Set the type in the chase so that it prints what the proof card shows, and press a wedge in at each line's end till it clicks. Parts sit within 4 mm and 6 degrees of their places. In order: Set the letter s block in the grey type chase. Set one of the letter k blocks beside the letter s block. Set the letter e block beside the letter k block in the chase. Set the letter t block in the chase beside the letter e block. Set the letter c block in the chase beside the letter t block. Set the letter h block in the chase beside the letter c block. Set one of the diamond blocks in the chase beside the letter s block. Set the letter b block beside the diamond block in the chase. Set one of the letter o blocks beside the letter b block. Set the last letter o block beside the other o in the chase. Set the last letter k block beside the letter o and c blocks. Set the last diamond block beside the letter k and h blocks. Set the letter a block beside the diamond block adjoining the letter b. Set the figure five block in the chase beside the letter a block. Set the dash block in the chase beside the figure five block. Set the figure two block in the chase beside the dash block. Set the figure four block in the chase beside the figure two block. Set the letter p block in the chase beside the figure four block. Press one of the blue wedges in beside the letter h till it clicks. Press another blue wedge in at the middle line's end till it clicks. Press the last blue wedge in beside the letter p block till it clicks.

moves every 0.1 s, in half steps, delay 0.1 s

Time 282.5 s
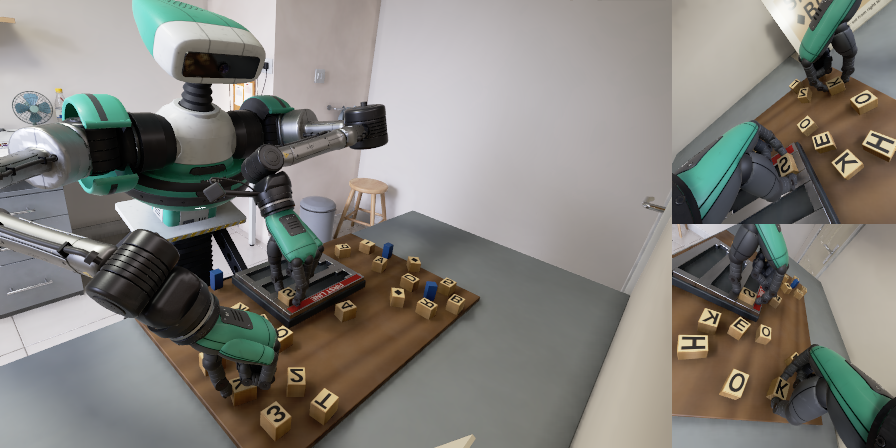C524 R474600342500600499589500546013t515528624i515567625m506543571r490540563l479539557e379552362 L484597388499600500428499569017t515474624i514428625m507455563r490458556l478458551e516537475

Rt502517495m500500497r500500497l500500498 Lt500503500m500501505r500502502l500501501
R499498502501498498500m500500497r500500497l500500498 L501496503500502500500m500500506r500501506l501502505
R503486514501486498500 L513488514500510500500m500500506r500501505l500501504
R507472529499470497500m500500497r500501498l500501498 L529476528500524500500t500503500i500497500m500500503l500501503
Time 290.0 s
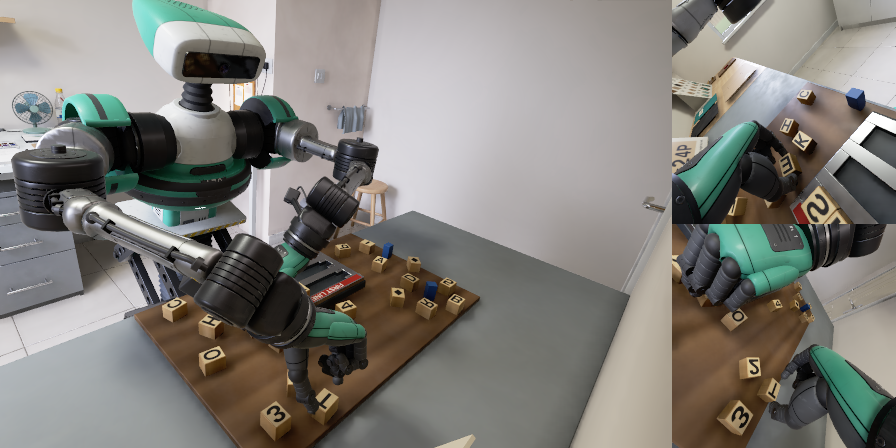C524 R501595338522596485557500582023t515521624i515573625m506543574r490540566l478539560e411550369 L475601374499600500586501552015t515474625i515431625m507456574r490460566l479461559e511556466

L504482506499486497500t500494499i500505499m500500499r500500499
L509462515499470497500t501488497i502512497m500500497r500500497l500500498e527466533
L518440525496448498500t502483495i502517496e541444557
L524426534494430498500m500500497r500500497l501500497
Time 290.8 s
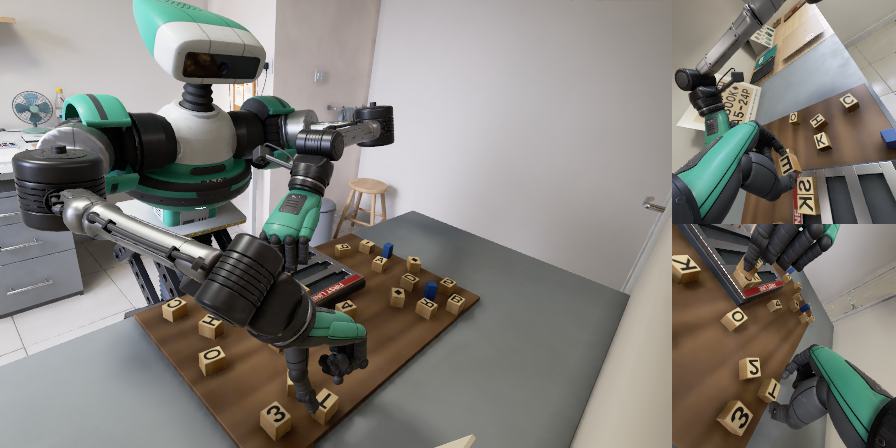C524 R501595338522596485557500582023t515521624i515573625m506543574r490540566l478539560e411550369 L483584385505600496519503598012t515472624i515432625m507456568r491460560l479460555e522534488

L532494542490402502500t501484495m500500497r500500497l500500498e493446532
L533498540488402502500e489462510
L530508537488410502500m500500497r499499498l500499498e487474494
L525520533491422501500e485486478
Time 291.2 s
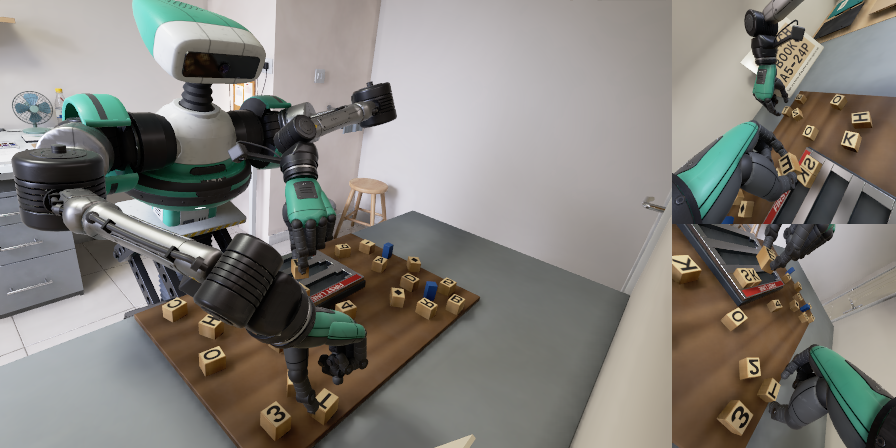C524 R501595338522596485557500582023t515521624i515573625m506543574r490540566l478539560e411550369 L489583394507599491455511589012t515471624i515432625m507456565r490460558l479460553e520526492

L519530526493440501500e490496478
L514530517496458500500m500499499r500498499l500499499
L509522510498474499500
L504510506
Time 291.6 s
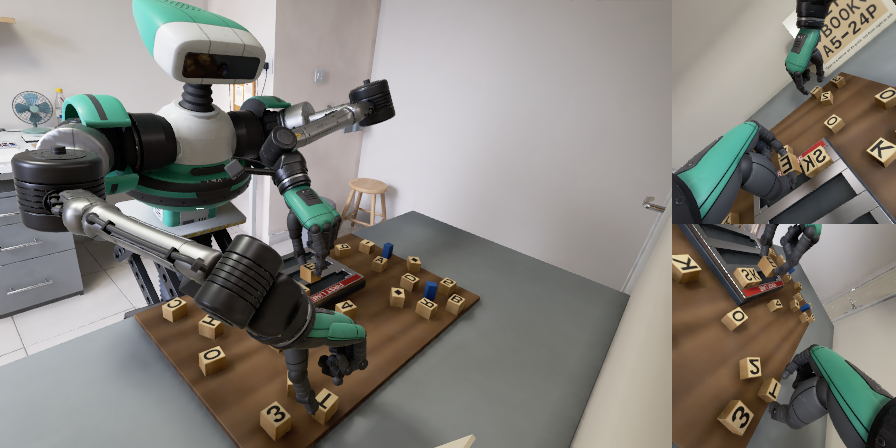C524 R501595338522596485557500582023t515521624i515573625m506543574r490540566l478539560e411550369 L493589398510599490429514569013t515471624i515432625m507455563r490458556l478459551e519526489

L501504503500496500500
L500502500502498501500
L500500500
hold
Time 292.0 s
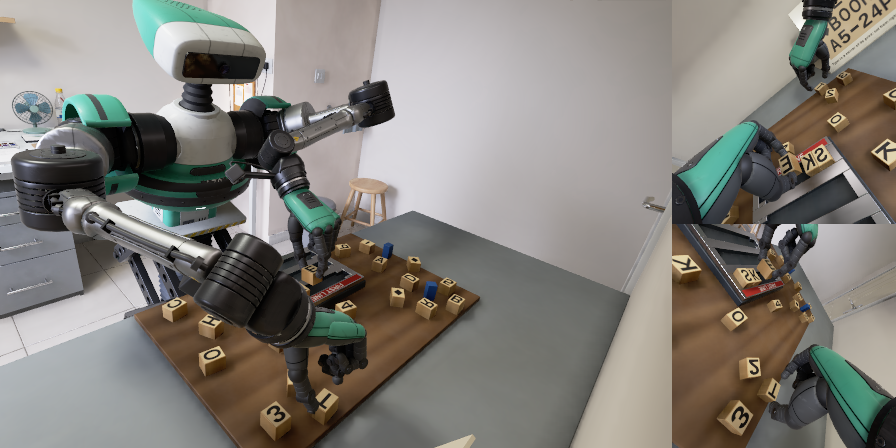C524 R501595338522596485557500582023t515521624i515573625m506543574r490540566l478539560e411550369 L493589398510599491428513568013t515471624i515432625m507455563r490458556l478459551e519526488

hold
R499508502500498500500 L498510499502498494500
R499516502500494500500 L498520499502498490500
R497520501 L498526499
R498518499t500503500i500497500 L498522499502500496500
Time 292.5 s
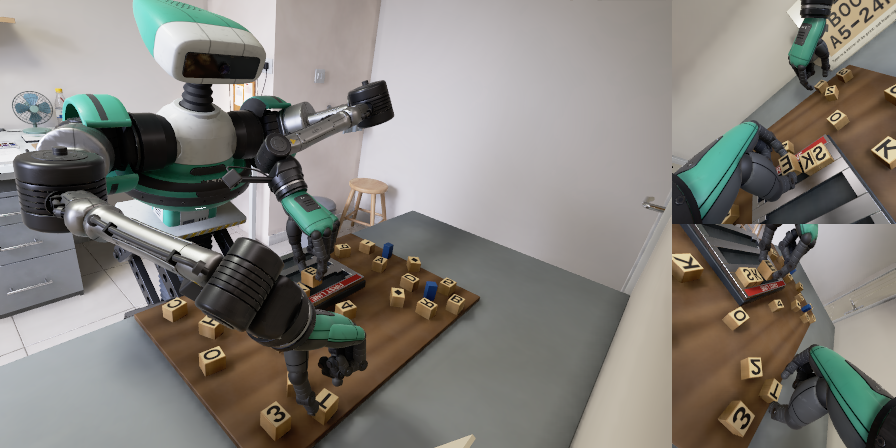C524 R501597338523596485555500584023t515521624i515573625m506543574r490540566l478539560e412551369 L493592398514599492428516568013t515471624i515432625m507455563r490458556l478459551e518527485

R499514502t500505500i500495500 L494514504
R499508502i500495500 L491508507
Rt500504500i500494500 L494506504505500504500
R500500500t500504500i500494500 L500508496509500510500
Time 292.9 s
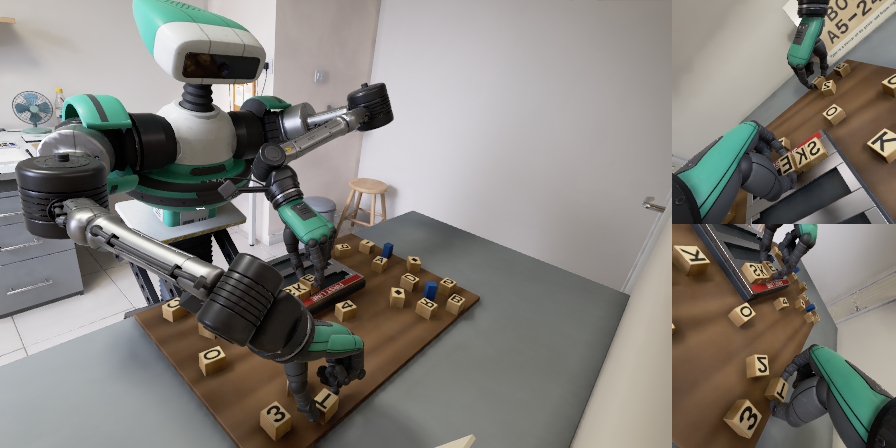C524 R500599338523596486555500584016t515525624i515569626m506543574r490540566l478539560e411552369 L492595398515599493428516568013t515471624i515432625m507455563r490458556l478459551e518528484

Rt499500500i500498500 L502510490513500514500
Rt500506498i501493498m500500499r500500499l500500499 L502508490515500515500t501489498i502513497e497502492
Rt501513497i502487496m500500497r500500497l501500497 L502504494510500511500t500496499i500504499e499500497
Rt502518495i502484495 Lt501500500i500499500
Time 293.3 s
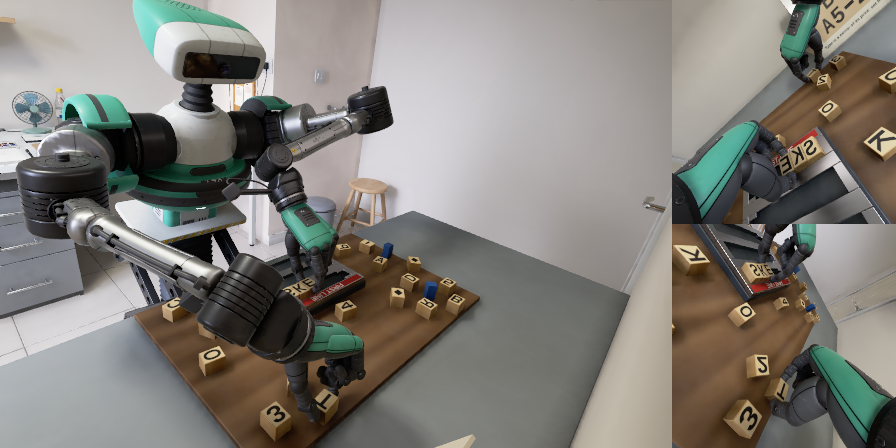C524 R501599338523596485555500584015t515525624i515566626m506543573r490540565l478539559e412552369 L492596397505600502427503568013t514472624i515432625m507455563r490458556l478459551e517528483

Rm500500497r500500497 Lt501500500i500498500
Rt502518495i502484495m500500497r500500497l501500498 Lt501501500i501498500
Rm500500497l500500498 Lt500502500i500498500
Rm500500497r500500497l500500498
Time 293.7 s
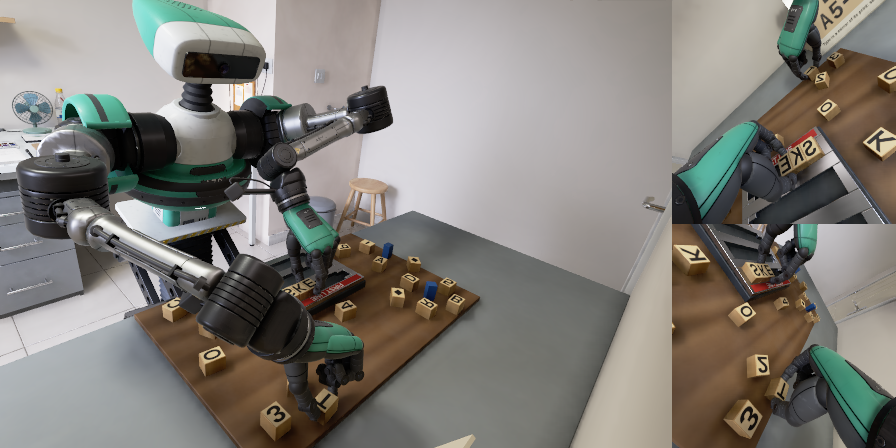C524 R501600338523596486555500584013t515526624i515566625m506544569r490540561l479540556e411552369 L492597397504600503427501568016t515473624i515429625m507455563r490458556l478459551e518529483

Rm500500497r500500497l500500498 Li499500500
R499492508499494502500 L508492506500504500500t500502500i500501500m500501505r500500503l500501501
R497480523499484502500m500500497r500501498l500501498 L522482516498510499500t500503500m500501506r500501504l501502505
R497462549498470504500 L543474532497518501500t500505500i500498500m499500506r500500505l500501504
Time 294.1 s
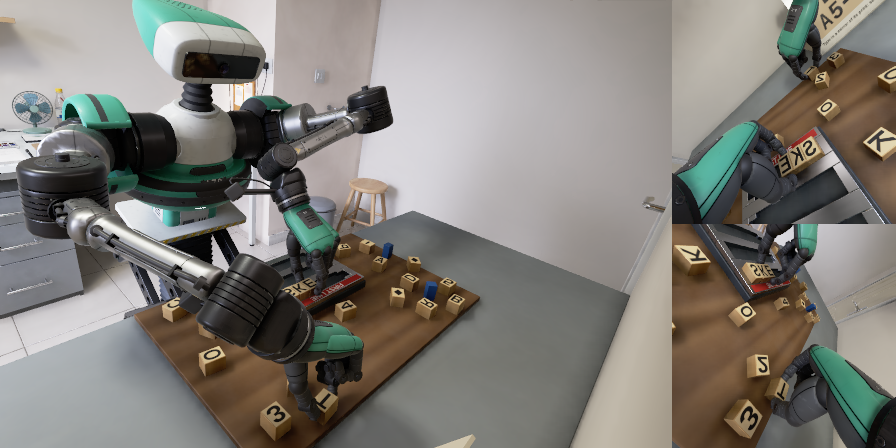C524 R500599339523596486552500585014t515526624i515566625m507544566r490540558l479540553e412552369 L493596398505600503428502570018t515475624i514429625m507456565r490458558l478459552e519529486

R494446574497454503500 L566470550497526501500i500498500m499500506r500501505l500501503
R494444595497440503500m500501499r499501499l500501499 L586472563497534503500r500501504l500500502e537516631
R492454610496430505500 L600480571497540503500m500501503r500502503e528524647
R491468618495424502500e522474514 L607490576497542503500m500500502r500500502l501500502
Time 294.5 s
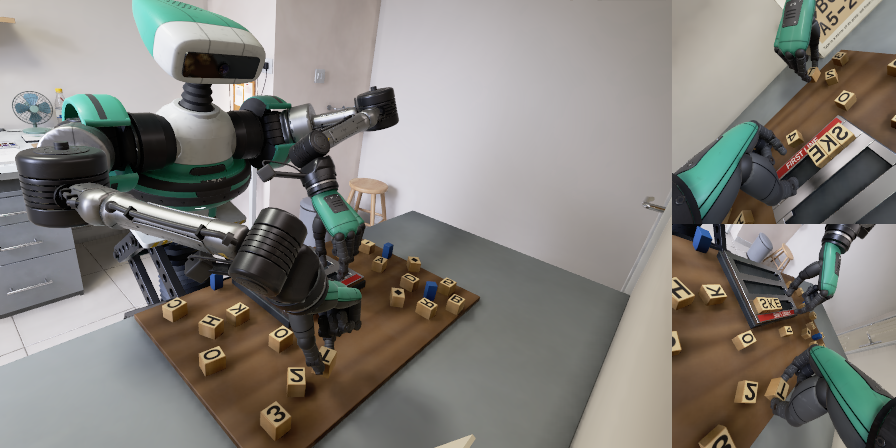C524 R499589355525597492521503598014t515526624i515566625m507544564r490541557l478541552e414547371 L507590407504600499443503582023t515479624i515426625m506456572r490459564l478461556e526531510

R491482618495424502500m500501499r500501499l500501499 L606496578497544501500r500500502
R491492618494424499500 L607498576497544501500l500500502
R491498618494424498500 L608500577497544501500m500500501
R491502612495428496500e525494517 L602506572496542500500
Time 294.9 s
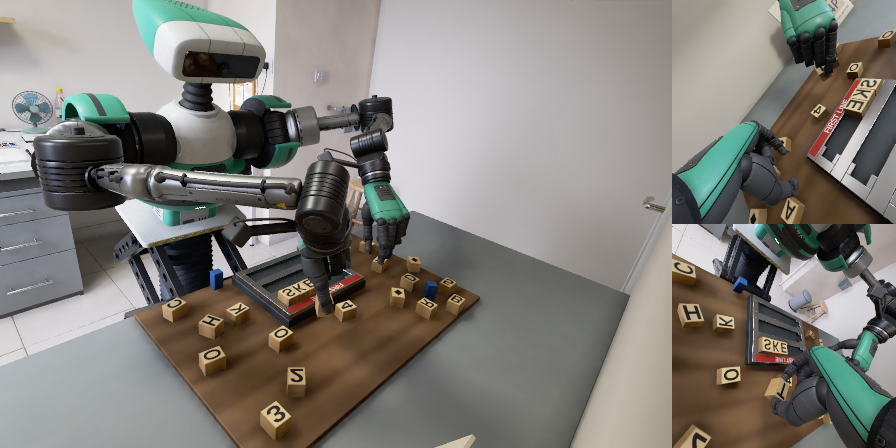C524 R498586379527596500469509595014t515526624i515566625m507545563r490542556l478542551e418545373 L529590423501600496470504595023t515480624i515426625m506457573r490460566l479461558e526541535

R492506599495436496500e527494518 L588516564496538500500
R493508577495450496500e520494515 L568524549496530498500
R494508554497464497500 L550528535498522499500
R497506533499478497500 L530524522499514497500
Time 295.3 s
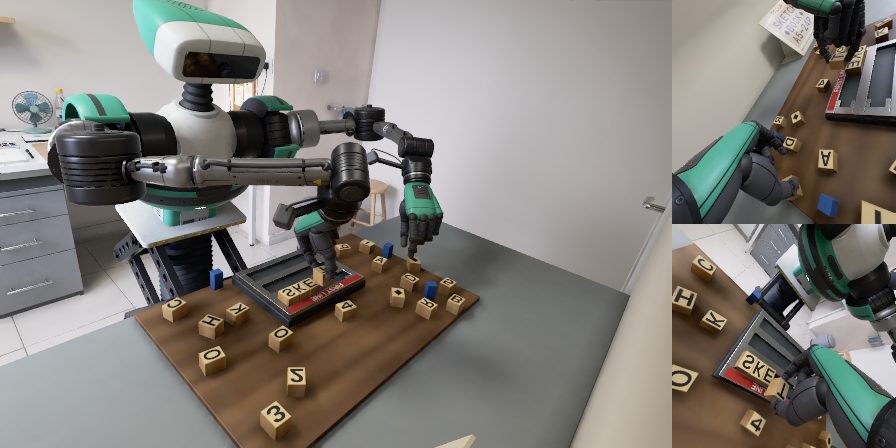C524 R497587397528596507434514574014t515526624i515566625m507545562r490542556l478542551e422543376 L546593435500600493494507600023t515480624i515426625m506457574r490460566l478460559e524547543

R498504519500488500500 L515516511
R499502508 L505506504500502500500
hold
hold
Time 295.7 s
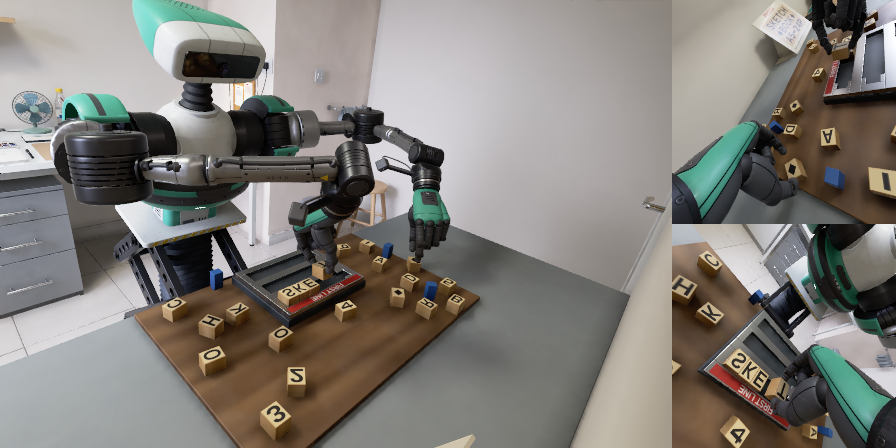C524 R497588401528596509428515568014t515526624i515566625m507545562r490542556l478542551e423544377 L549596437500600492498508600023t515480624i515426625m506457574r490460566l478460559e524548544

hold
R498510499503498497500
R498522499
R496526498503498497500
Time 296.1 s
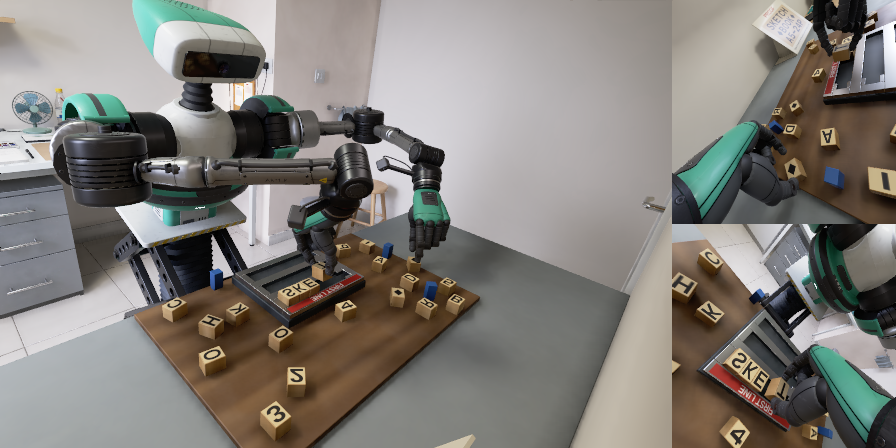C524 R497590401529595511428514568014t515526624i515566625m507545562r490542556l478542551e422545376 L549596437500600492498508600023t515480624i515426625m506457574r490460566l478460559e524548544

R498522499
R494514504
R492508508
R495506502503500503500
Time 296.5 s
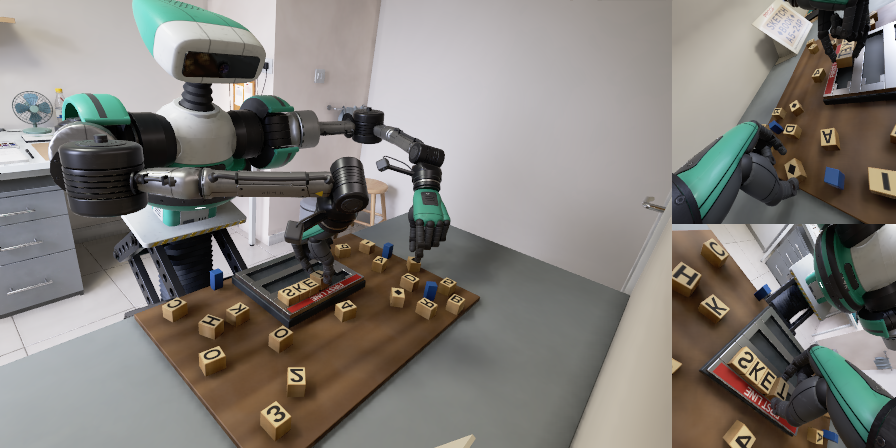C524 R496594401530595511428514568014t515526624i515566625m507545562r490542556l478542551e421547375 L549596437500600492498508600023t515480624i515426625m506457574r490460566l478460559e524548544

R498508495509500510500
R501510492513500514500
R503508493515500515500t501513497i502488497r500501500
R502504496509500510500t500504499i500496499
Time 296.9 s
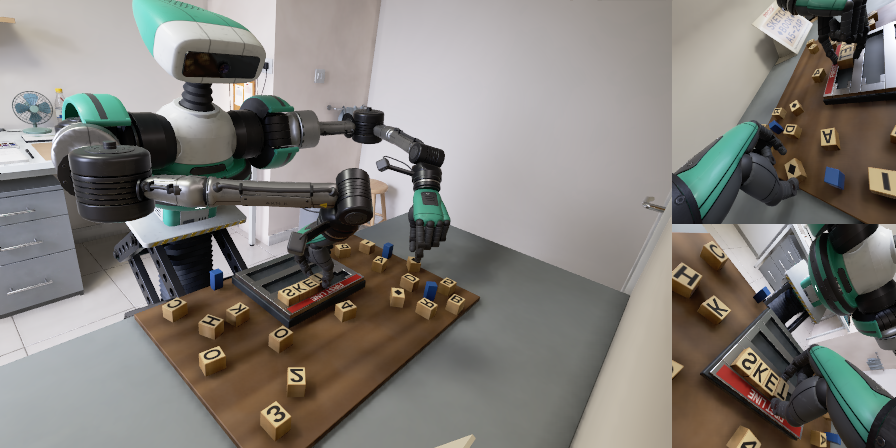C524 R496595400522596519427503569015t515526624i515566625m507545562r490542556l478542551e425550378 L549596437500600492498508600023t515480624i515426625m506457574r490460566l478460559e524548544

Rt500499500i500501500r500499500
R500500500t500499500i500501500r500499500
R500500500500500500500t500498500i500502500
Rt500498500i500502500
Ri500502500
Rt500498500i500502500
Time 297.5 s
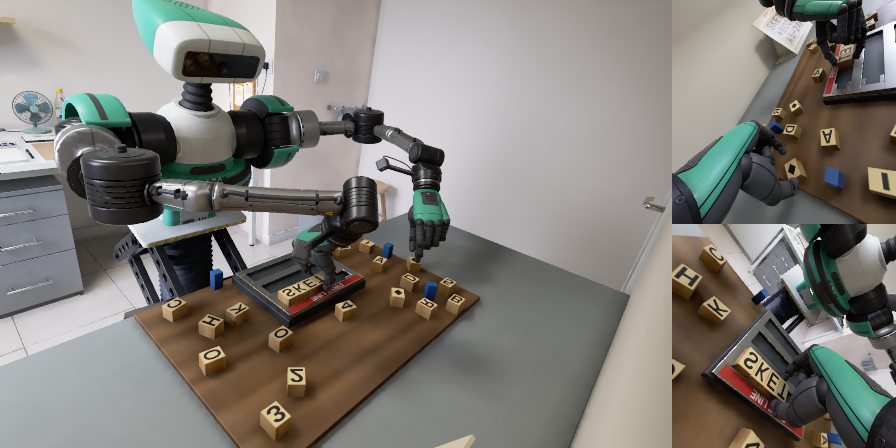C524 R496596400520596520427501569019t514523624i515569625m507545562r490542556l478542551e426550378 L549596437500600492498508600023t515480624i515426625m506457574r490460566l478460559e524548544

R500492500
R500480500i500502500
R492462499501504503500t500498500i500504500m500499503r500499502l500499502e493474497
R477446492500514504500i500503500m500498507r500499506l500499503e475470483
R455442483501528509500m500498507l500499504e448474464
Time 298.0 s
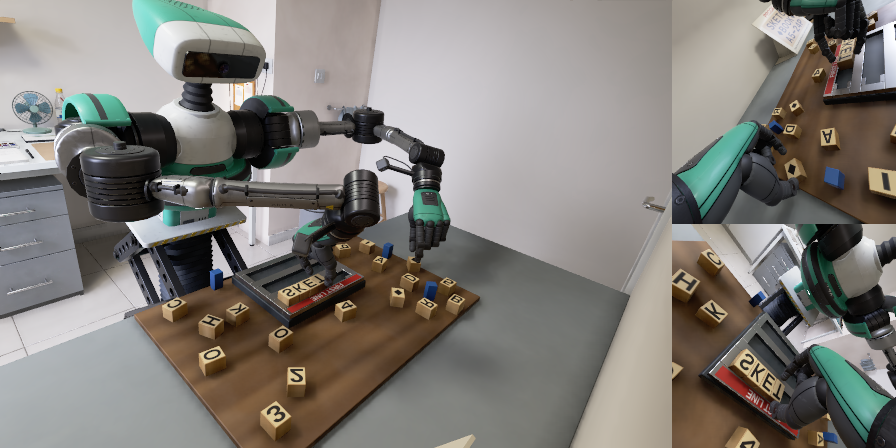C524 R495591400519596520428500570023t514521624i515572625m507545564r490541557l478542552e424546377 L549596437500600492498508600023t515480624i515426625m506457574r490460566l478460559e524548544

R431452473500544515500t501500500m500499507l501498505e417484449
R412468467500556520500m500500505r500500502e392490443
R401482462500566520500r500500502l500500502e370494444
R393492460500570520500r500500502l500500502e357496454
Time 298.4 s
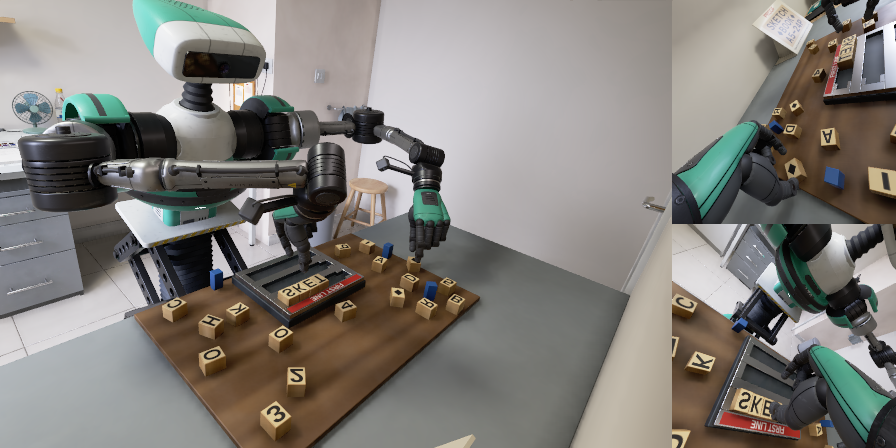C524 R480582394515598514455494589023t515520624i515573625m507543573r490540563l478539557e403544367 L549596437500600492498508600023t515480624i515426625m506457574r490460566l478460559e524548544

R391496460500572520500m500501501r500500502e350500468
R391506460498574519500r500500502l501499502e343504485
R391520460495574517500r500500502
R398534463494568515500
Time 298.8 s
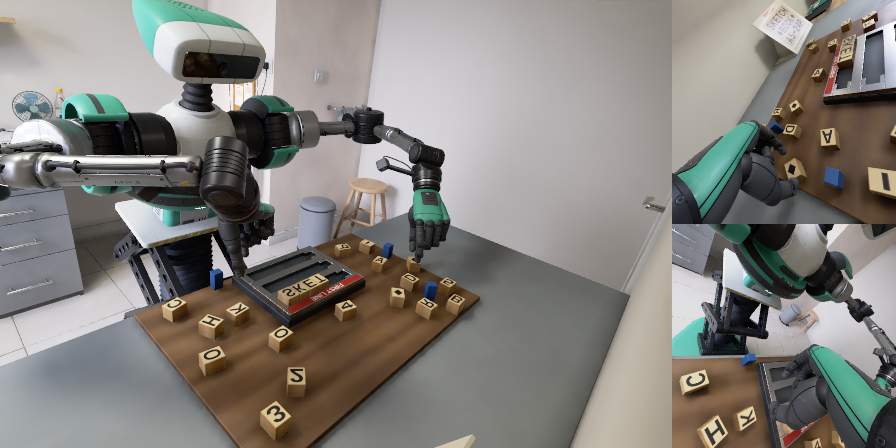C524 R458583386508599507505493600023t515521624i515573625m507544574r490540565l479539559e372544363 L549596437500600492498508600023t515480624i515426625m506457574r490460566l478460559e524548544

R411544468494560513500
R430548474496546509500
R450546480497532507500 L502500501
R471536487497520503500
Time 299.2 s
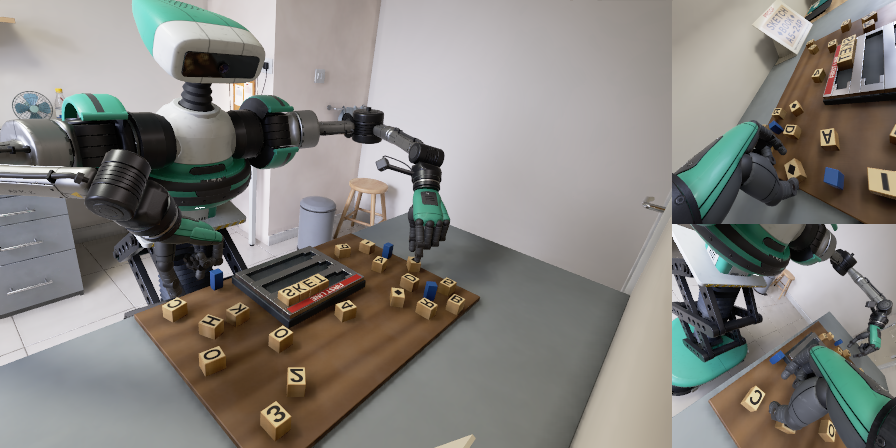C524 R441592380502600501543498590023t515521624i515573625m507544574r490540566l479539560e351550368 L549596437500600492498508600023t515480624i515426625m506457574r490460566l478460559e524548544

R485520494497512501500
R494508498
hold
hold
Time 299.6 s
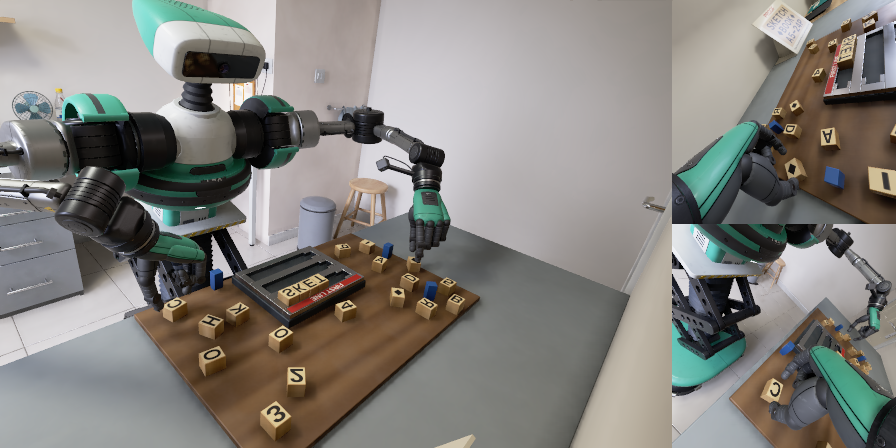C524 R438595379501600500550499587023t515521624i515573625m507544574r490540566l479539560e348551369 L549596437500600492498508600023t515480624i515426625m506457574r490460566l478460559e524548544

hold
R498508504499500502500
R498516504
R498518504
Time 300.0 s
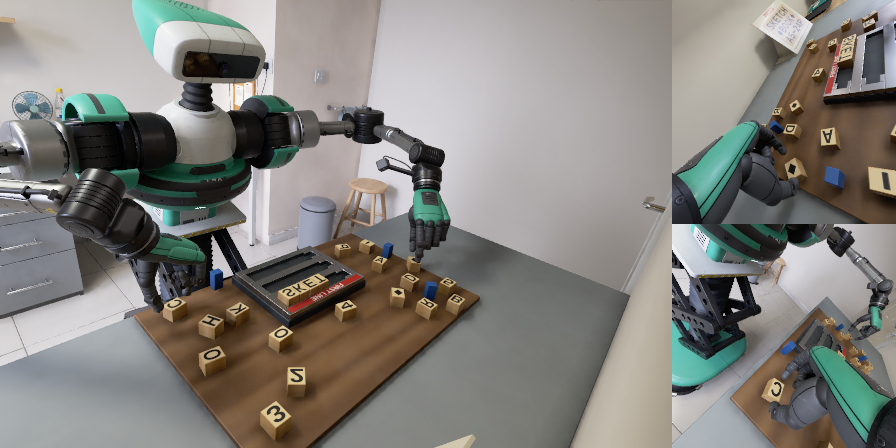C524 R438597379500600500549500587023t515521624i515573625m507544574r490540566l479539560e348551369 L549596437500600492498508600023t515480624i515426625m506457574r490460566l478460559e524548544

R499516502t500502500i500498500
R500512500t500504500i500496500
R500508500t500504500i500496500
R500504500t500504500i500496500
